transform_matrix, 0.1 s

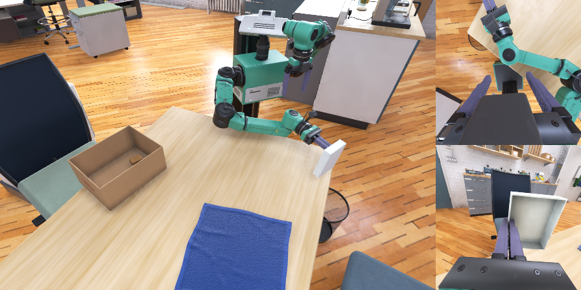R 639 35 869, 94 31 -14, 31 -95 3, 2. L 390 -26 1019, 0 0 -100, 0 -100 0, 80. Camera 1165 -629 1551, -70 25 -67, 33 94 0
right matrix: 0.122 0.314 0.942 0.639 0.072 -0.949 0.307 0.035 0.990 0.031 -0.138 0.869; gripper: 0.002
left matrix: 1.000 0.001 -0.002 0.390 0.001 -1.000 0.001 -0.026 -0.002 -0.001 -1.000 1.019; gripper: 0.080

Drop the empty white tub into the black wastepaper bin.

right matrix: 0.180 0.370 0.911 0.636 0.131 -0.927 0.351 0.087 0.975 0.056 -0.215 0.852; gripper: 0.000
left matrix: 1.000 0.001 -0.001 0.390 0.001 -1.000 0.000 -0.025 -0.001 0.000 -1.000 1.019
